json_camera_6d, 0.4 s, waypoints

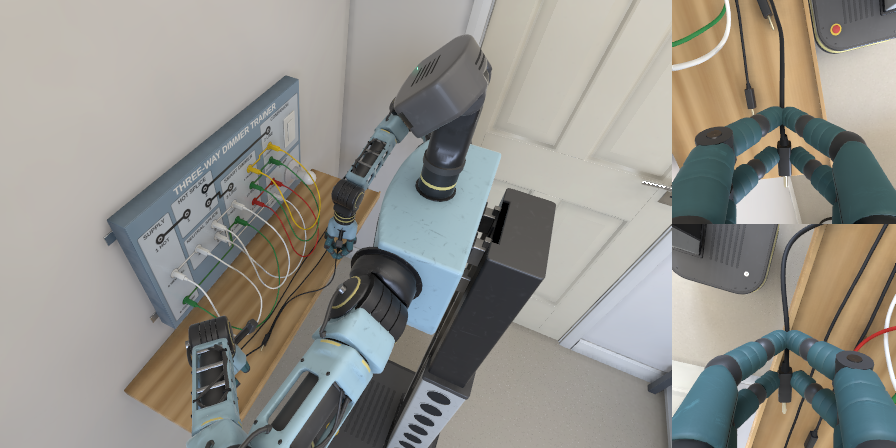R 8 79 1215, -11 71 70, -98 -18 2, 0, tips 19 -3 132, 19 8 132, -19 12 131, -19 -10 130. L -234 324 904, -6 55 84, 76 57 -32, 0, tips 18 4 132, 19 -7 132, -19 -11 131, -19 12 131. Base. Camera 1016, 5 -68 -74
{"right": {"position": [0.008, 0.079, 1.215], "rotation": [-0.140, 0.683, -0.717, -0.984, -0.176, 0.025], "gripper": 0.000, "thumb": [0.019, -0.003, 0.132], "index": [0.019, 0.008, 0.132], "middle": [-0.019, 0.012, 0.131], "ring": [-0.019, -0.010, 0.130]}, "left": {"position": [-0.234, 0.324, 0.904], "rotation": [0.647, -0.617, 0.448, 0.760, 0.568, -0.316], "gripper": 0.000, "thumb": [0.018, 0.004, 0.132], "index": [0.019, -0.007, 0.132], "middle": [-0.019, -0.011, 0.131], "ring": [-0.019, 0.012, 0.131]}, "base": [0.000, 0.000, 0.000]}

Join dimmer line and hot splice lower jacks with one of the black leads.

{"right": {"position": [-0.042, 0.105, 1.115], "rotation": [0.156, 0.671, -0.725, -0.974, -0.015, -0.224], "gripper": 0.000, "thumb": [0.019, 0.013, 0.124], "index": [0.019, -0.016, 0.120], "middle": [-0.019, -0.006, 0.122], "ring": [-0.019, 0.008, 0.122]}, "left": {"position": [-0.245, 0.239, 0.867], "rotation": [0.859, -0.448, 0.249, 0.511, 0.789, -0.341], "gripper": 0.000, "thumb": [0.018, -0.011, 0.123], "index": [0.019, 0.015, 0.119], "middle": [-0.019, 0.008, 0.121], "ring": [-0.019, -0.007, 0.122]}, "base": [0.000, 0.000, 0.000]}
